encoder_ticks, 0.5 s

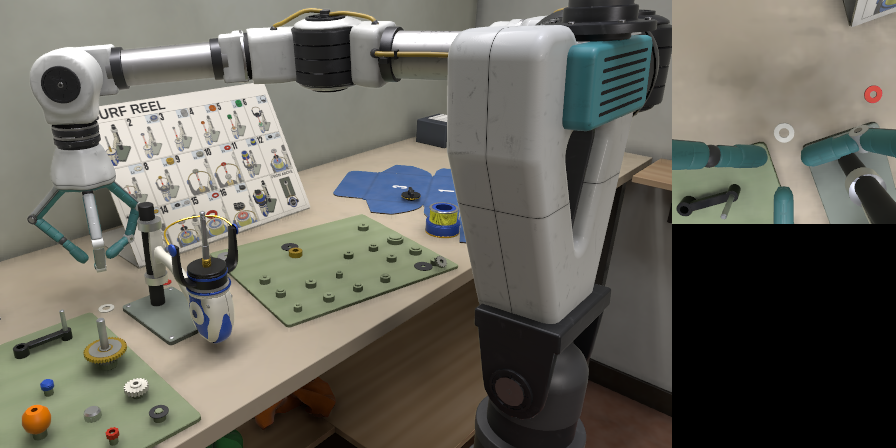R joints 93 -12 -95 42 -87 86 14, 601 211 60, 0 0 -100, -77 -64 0, 30, tips 0 -21 167, 18 11 167, -19 11 167. Torso joints 300. Camera -204 550 486, 63 -67 -39, -73 -69 1
3108,1916,964,2524,1056,3024,2205,30,0,-21,167,18,11,167,-19,11,167,300

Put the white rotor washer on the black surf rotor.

3050,1906,938,2498,1031,2972,2194,26,0,-19,168,16,9,168,-17,9,168,300
